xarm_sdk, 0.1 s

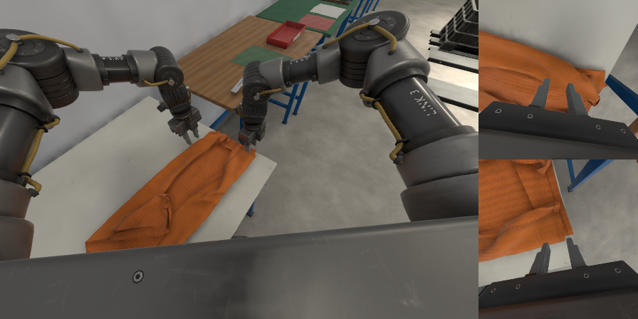R 522 -90 72, 0 -1 -100, 74 -68 0, 33. L 567 144 93, -4 -4 -100, 77 -64 -1, 33. Base. Head -5 58. Camera 119 -6 625, 53 -5 -85, -9 -100 0
right.set_servo_cartesian([522.1, -89.6, 72.5, 179.8, 0.4, 47.3])
right.set_gripper_position(254)
left.set_servo_cartesian([566.7, 144.2, 92.5, -179.5, 3.3, 50.1])
left.set_gripper_position(255)
base.move(0.0, 0.0, 0.0)
head.move(-5.0, 58.0)

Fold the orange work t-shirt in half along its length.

right.set_servo_cartesian([522.2, -89.6, 72.7, 179.9, 0.4, 47.3])
left.set_servo_cartesian([588.5, 119.0, 88.3, -179.7, 1.9, 49.1])
base.move(-0.1, 0.0, 0.0)
